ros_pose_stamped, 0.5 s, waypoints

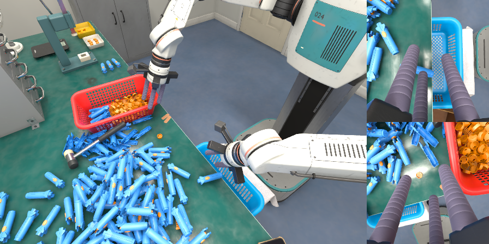R 740 -235 916, 36 -1 -93, 42 -89 17, 51. L 661 64 859, 0 -56 -83, -98 -17 11, 42. Camera 932 310 1439, -34 -56 -75, -84 54 -2
right_pose: {position: {x: 0.7399, y: -0.2350, z: 0.9155}, orientation: {x: 0.956, y: 0.226, z: 0.178, w: 0.049}}
right_gripper: {position: 0.0512}
left_pose: {position: {x: 0.6606, y: 0.0637, z: 0.8594}, orientation: {x: 0.743, y: -0.602, z: 0.186, w: 0.228}}
left_gripper: {position: 0.0421}

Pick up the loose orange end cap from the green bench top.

right_pose: {position: {x: 0.7330, y: -0.1883, z: 0.8445}, orientation: {x: 0.965, y: 0.198, z: 0.172, w: 0.023}}
right_gripper: {position: 0.0602}
left_pose: {position: {x: 0.6401, y: 0.0601, z: 0.8929}, orientation: {x: 0.689, y: -0.557, z: 0.294, w: 0.358}}
